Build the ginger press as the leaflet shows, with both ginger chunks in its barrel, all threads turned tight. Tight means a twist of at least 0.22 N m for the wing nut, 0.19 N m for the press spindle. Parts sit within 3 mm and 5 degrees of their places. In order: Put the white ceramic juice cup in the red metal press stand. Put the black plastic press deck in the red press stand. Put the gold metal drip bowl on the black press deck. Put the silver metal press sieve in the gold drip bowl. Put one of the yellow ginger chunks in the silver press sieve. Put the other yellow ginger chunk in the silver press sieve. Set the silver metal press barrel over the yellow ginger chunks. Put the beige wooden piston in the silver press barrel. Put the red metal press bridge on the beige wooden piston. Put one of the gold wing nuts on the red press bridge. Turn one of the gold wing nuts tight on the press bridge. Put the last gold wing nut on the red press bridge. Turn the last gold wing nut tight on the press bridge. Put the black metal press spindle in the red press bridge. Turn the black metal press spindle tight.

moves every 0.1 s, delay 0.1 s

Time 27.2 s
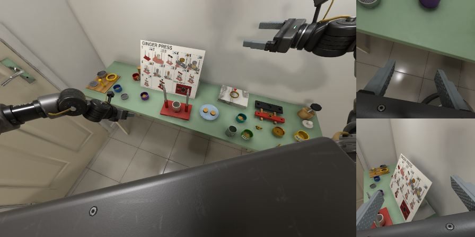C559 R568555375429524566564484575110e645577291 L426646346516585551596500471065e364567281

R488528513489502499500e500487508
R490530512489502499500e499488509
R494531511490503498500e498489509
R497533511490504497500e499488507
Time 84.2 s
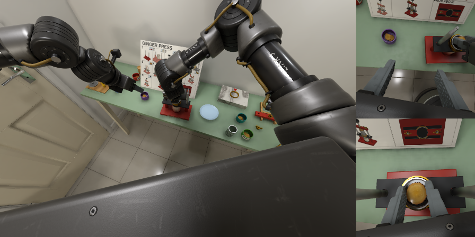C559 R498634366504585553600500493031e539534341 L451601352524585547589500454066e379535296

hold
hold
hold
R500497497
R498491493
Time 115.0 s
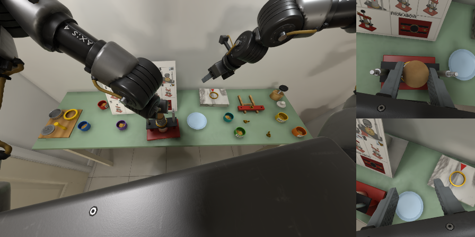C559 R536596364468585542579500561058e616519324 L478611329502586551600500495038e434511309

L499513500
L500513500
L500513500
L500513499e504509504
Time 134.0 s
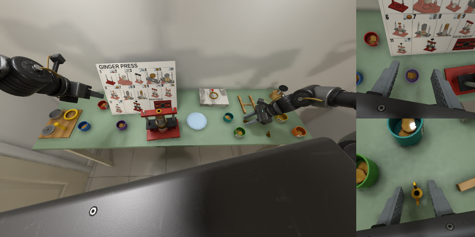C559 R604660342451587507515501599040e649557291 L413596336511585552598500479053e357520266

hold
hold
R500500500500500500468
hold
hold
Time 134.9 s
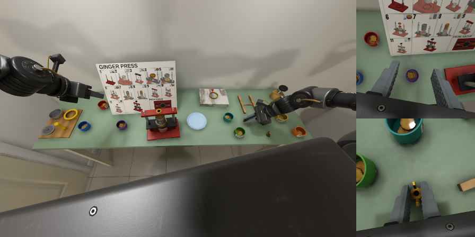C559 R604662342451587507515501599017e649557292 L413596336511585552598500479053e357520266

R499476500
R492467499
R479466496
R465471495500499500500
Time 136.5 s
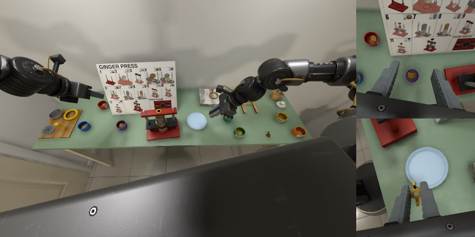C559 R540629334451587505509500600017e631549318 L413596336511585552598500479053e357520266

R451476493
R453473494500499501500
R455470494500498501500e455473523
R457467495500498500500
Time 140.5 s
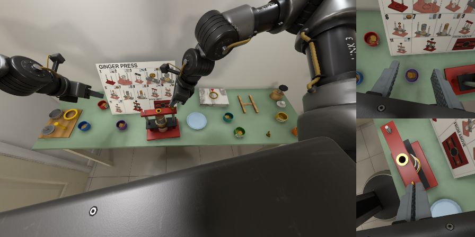C559 R493605332463593503511502599000e578523341 L413596336511585552598500479053e357520266

R503502507497506483500
R503501506497506483500
R504501506498507482500
R503502506498507483500
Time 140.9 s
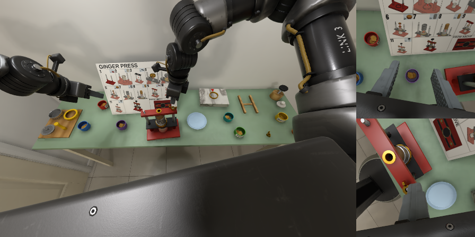C559 R495606335488599501521502598000e563516340 L413596336511585552598500479053e357520266

R501507504499504490500
R500512501
R502509500
R502503500500500500500
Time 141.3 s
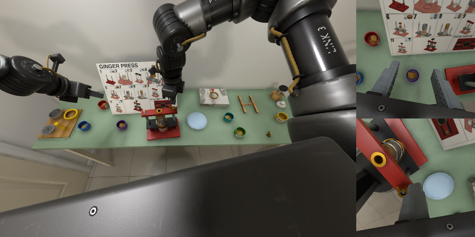C559 R495609336500600500526500597000e552516339 L413596336511585552598500479053e358520266

hold
hold
R508500495
R516500489
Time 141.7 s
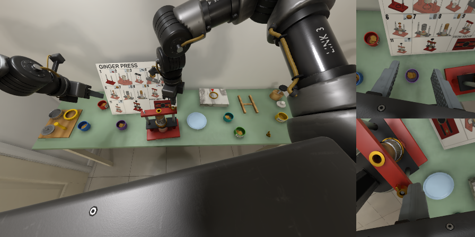C559 R496609336501600500526500597000e552516339 L413596336511585552598500479053e358520266

R515500483
R507500479e501496499
R496500477e491496498
R486500479e483499498
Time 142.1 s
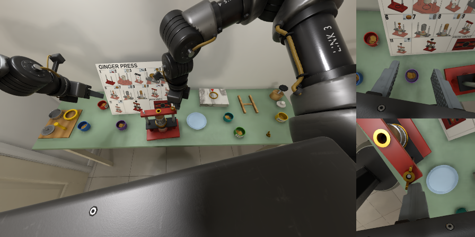C559 R500610328500600500526500597000e555516339 L413596336511585552598500479053e357520265

R479500488e479500497
R477500498
R479500509
R484500516
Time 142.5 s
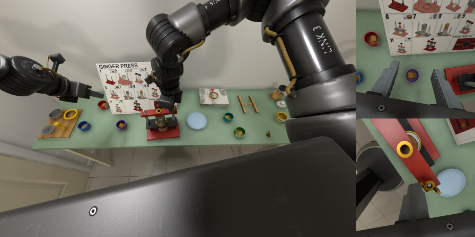C559 R492609325501600500526500597000e547515338 L413596336511585552598500479053e357520266

R494500522
R503500523
R513500520
R520501513
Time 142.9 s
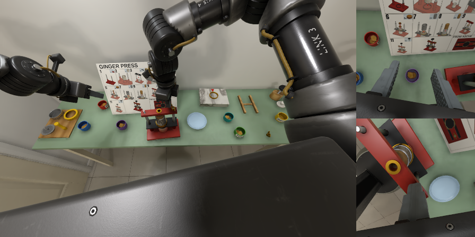C559 R490609333501600500526500597000e546516338 L413596336511585552598500479053e358520266

R524501503
R523500493
R517500484
R509500478
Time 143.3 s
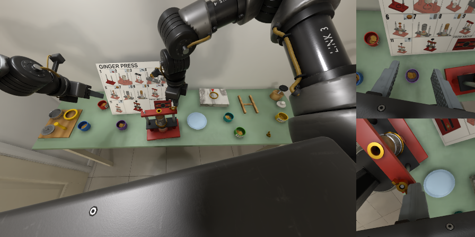C559 R500610332500600500526500597000e555516339 L413596336511585552598500479053e357520266

R498500477
R488500479
R480500486e477497496
R477500495
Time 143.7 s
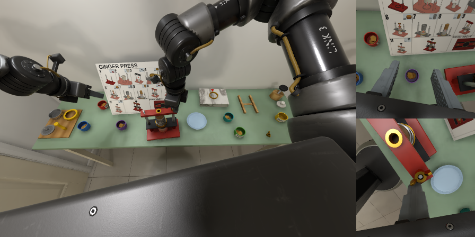C559 R497610325500600500526500597000e552516339 L413596336511585552598500479053e357520266

R478499506
R482500514
R492500521
R501500523
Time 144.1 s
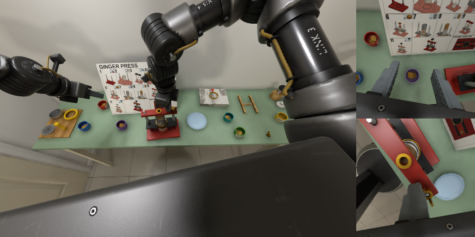C559 R489610329501600499526500597000e545516338 L413596336511585552598500479053e358520266

R511500521
R519501515
R523501505
R523500494
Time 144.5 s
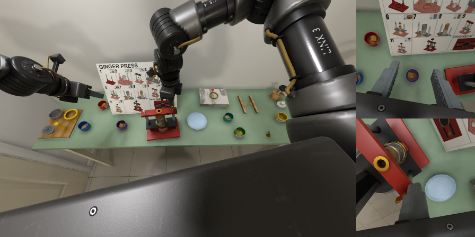C559 R494610335500600500526500597000e550516339 L413596336511585552598500479053e358520266

R518500485
R511500479
R500500477
R490500478
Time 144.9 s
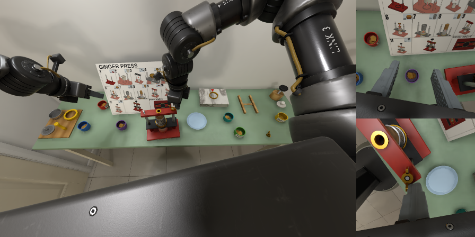C559 R500610329500600500526500597000e555516339 L413596336511585552598500479053e357520265

R481499484
R477500493e478498496
R478500505
R481500514
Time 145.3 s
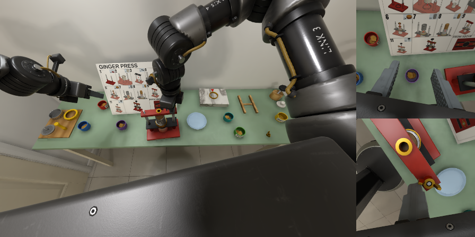C559 R493610324501600500526500597000e548515338 L413596336511585552598500479053e357520266

R490500520
R499500523
R509500521
R518501516
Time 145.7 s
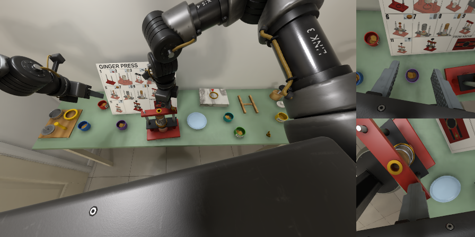C559 R490610333501600500526500597000e545516338 L413596336511585552598500479053e358520266

R523501506
R524500497
R519500487
R512500480
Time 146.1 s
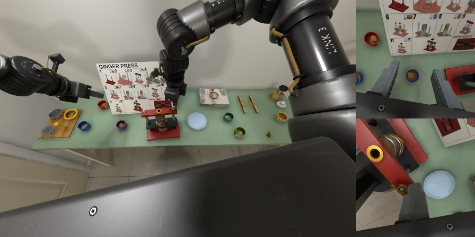C559 R499610334500600500526500597000e554516339 L413596336511585552598500479053e358520266

R502500477
R492500478
R483500483
R477500491e477498496
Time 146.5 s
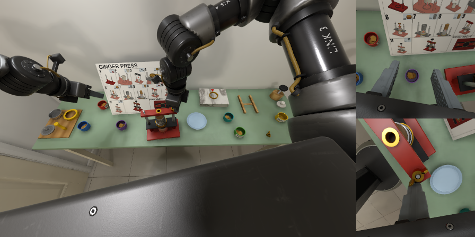C559 R498611325500600500526500597000e553516339 L413596336511585552598500479053e357520266

R477500502
R480500512
R488500520
R497500523
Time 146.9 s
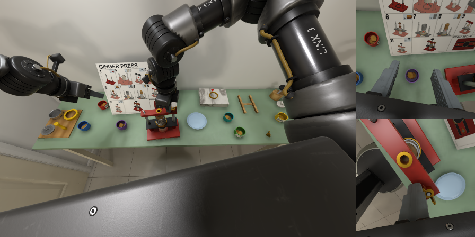C559 R490611327501600500526500597000e545516338 L413596336511585552598500479053e358520266

R508500522
R517500517
R522500507
R523500499
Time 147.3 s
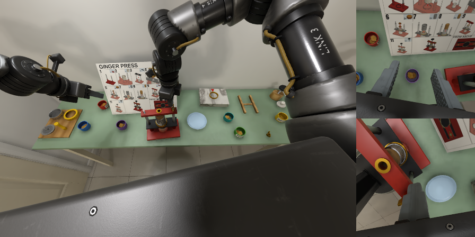C559 R493611335500600500526500597000e548516339 L413596336511585552598500479053e358520266

R518500495
R512500493
hold
hold
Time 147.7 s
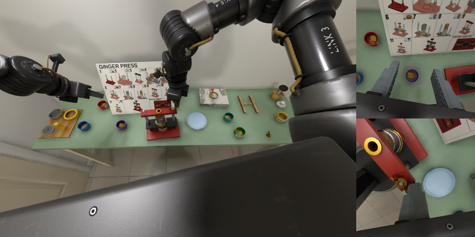C559 R500611333500600500526500597000e555516339 L413596336511585552598500479053e357520266

hold
R500492499
R499486498500500500530
R495489496
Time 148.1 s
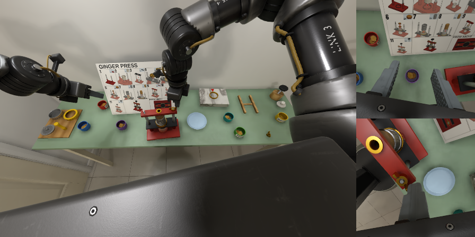C559 R500609333500600500526500597000e555515339 L413596336511585552598500479053e358520265

R491497493500499500500
R488500492
R488502493
R493510496e490504501
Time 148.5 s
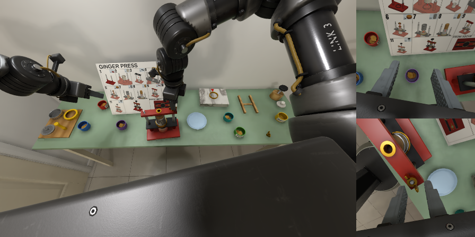C559 R496607330500600500525500597030e552514338 L413596336511585552598500479053e358520266

R498518498
R500515500
R501508500
R501503500
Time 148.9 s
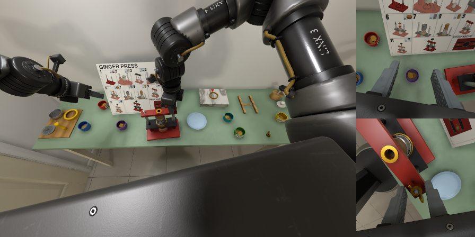C559 R494613330500600500525500597030e549517339 L413596336511585552598500479053e357520266

R500501499500499500500
hold
R500500500500500500481
hold
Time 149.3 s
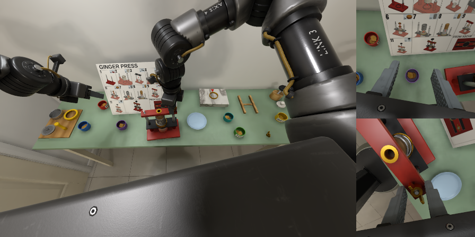C559 R495614330500600500524500597024e549518339 L413596336511585552598500479053e358520266

hold
hold
R500499499500502500500
R500499499500512500493
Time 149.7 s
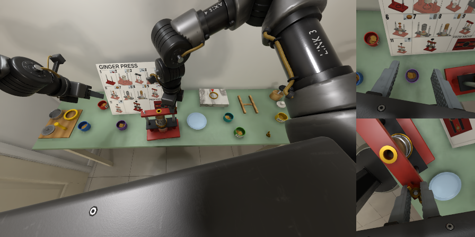C559 R495614330500600500525500597017e549518339 L413596336511585552598500479053e358520266

R500499499500524500504
R500499499500530500500
R500499499500531500500
R500499499500531500500
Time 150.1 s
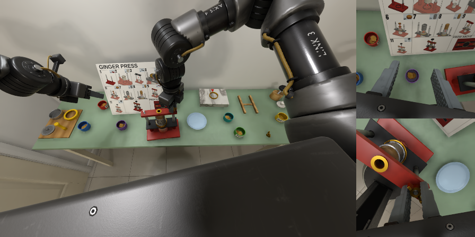C559 R495614330500600500556500583017e549519340 L413596336511585552598500479053e358520266

R500499499500531500500e502502501
R500500499500531501500
R500500499500528501500
R500500499499518500500
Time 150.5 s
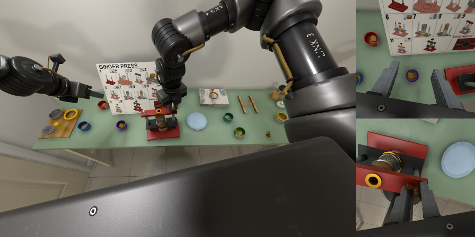C559 R495613330500600500588500547017e550521340 L413596336511585552598500479053e358520266

R500500499499508500500
hold
hold
R500500499500501500514
hold
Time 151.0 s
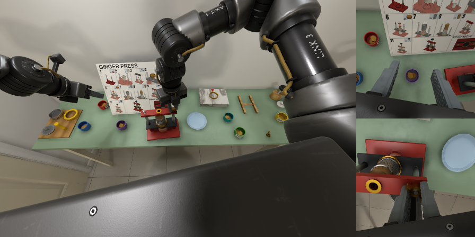C559 R495613330500600500591500542017e550521341 L413596336511585552598500479053e358520266

hold
hold
R500498500
R500489500
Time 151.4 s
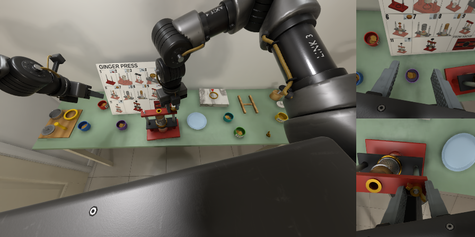C559 R495613330500600500591500541031e550521341 L413596336511585552598500479053e358520266

R500479500
R500474500
R500475499
R500485500
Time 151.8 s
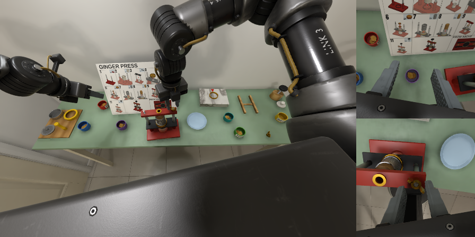C559 R495606330500600500591500541031e552516339 L413596336511585552598500479053e358520266

R500495500
hold
hold
hold
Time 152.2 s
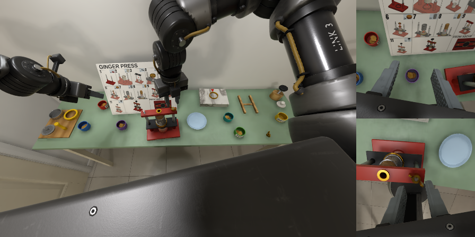C559 R495602330500600500591500541031e552514338 L413596336511585552598500479053e358520266

hold
R501500500
hold
R501500500
hold
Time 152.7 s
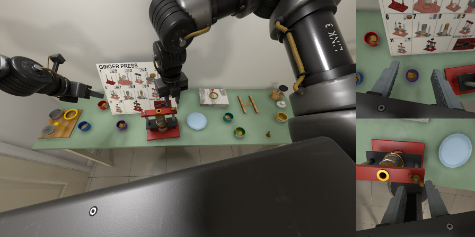C559 R495602330500600500591500541031e552514338 L413596336511585552598500479053e358520266

hold
R508496521501501501509e509485494
R516492543501502501500e519483494
R524492551502503501500e526491498
R531496547502503501500
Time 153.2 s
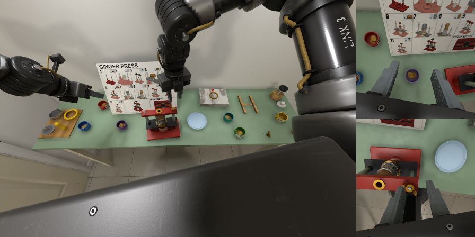C559 R498600339499600501592500540040e557510337 L413596336511585552598500479053e358520266

R538500540504504501500
R544504530506505501500
R549509518506506501500
R551512508506506501500
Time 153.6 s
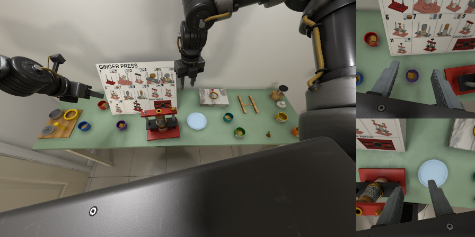C559 R514601356498600506594500534040e571511337 L413596336511585552598500479053e358520265

R553515502506506501500e548508492
R553516499506506501500e547511490
R552516497506506500500e550517489
R552516497506506500500e549519486
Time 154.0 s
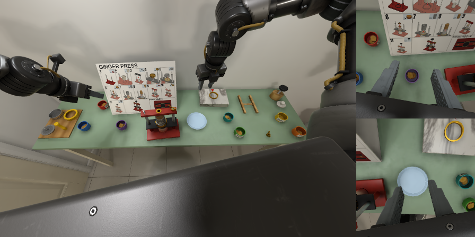C559 R536607358497599515597499526040e593515334 L413596336511585552598500479053e357520266

R552516497506506501500e547519482
R552516497506505501500e547519478
R553516497505505501500e546519474
R552516497505506500500
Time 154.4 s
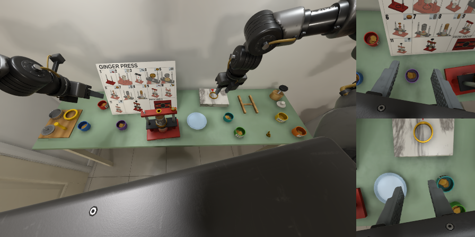C559 R558614357498597524598498517040e614523327 L413596336511585552598500479053e357520266

R552516497506506500500
R553516497506506501500
R553516497506506501500
R553516497506506500500
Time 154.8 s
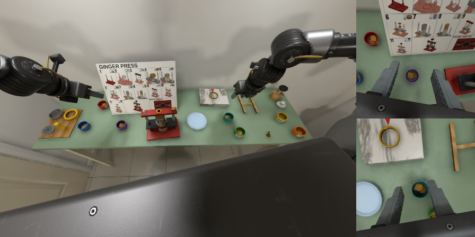C559 R581621356499595532600499509040e634533312 L413596336511585552598500479053e358520266

R552516496506505500500e534533452
R552517495506506501500
R551517490506506501500
R548517484506506501500
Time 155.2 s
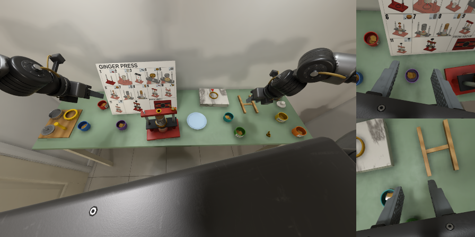C559 R604628354501592540600499500040e649547291 L413596336511585552598500479053e357520266

R544519475505505500500
R538519468504504500500
R531520461503503500500e507521437
R526519457503502500500e501520436
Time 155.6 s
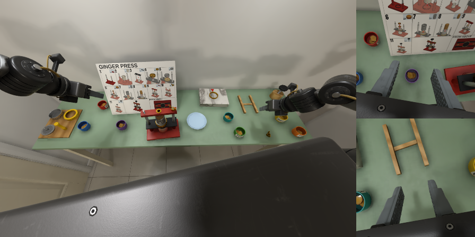C559 R623636344503589546600500492040e657556266 L413596336511585552598500479053e357520266

R521519455502502500500e497520436
R518518456502502499500
R510511472
hold
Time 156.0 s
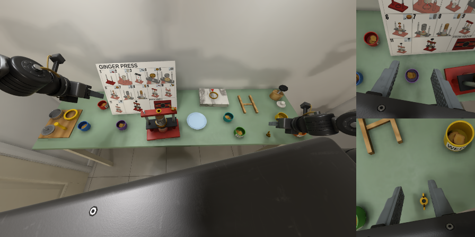C559 R633644326505587549599500489040e656564239 L413596336511585552598500479053e357520266

hold
hold
hold
hold
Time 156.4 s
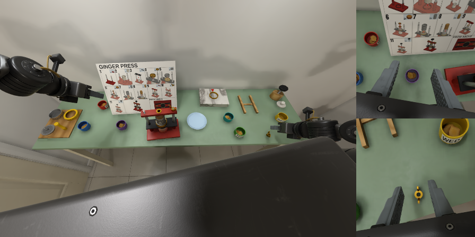C559 R634645323505587549599500489040e656565235 L413596336511585552598500479053e358520265

R499516497
R497532496e497515500
R498535497e497517500
R499530499e497515502
